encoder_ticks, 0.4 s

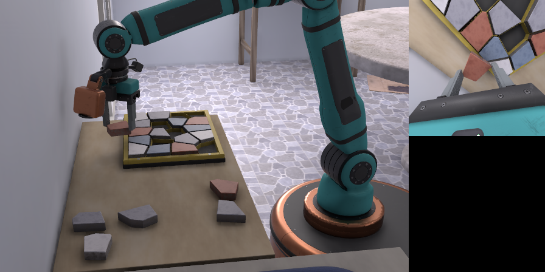R joints -17 13 92 0 75 -50, 749 216 881, 0 0 -100, -92 39 0, 65. Camera 548 1505 1423, -2 -91 -41, -100 2 -1
1850,2195,3098,2048,2898,1480,65

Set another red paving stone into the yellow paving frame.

1841,2160,3145,2048,2882,2065,61
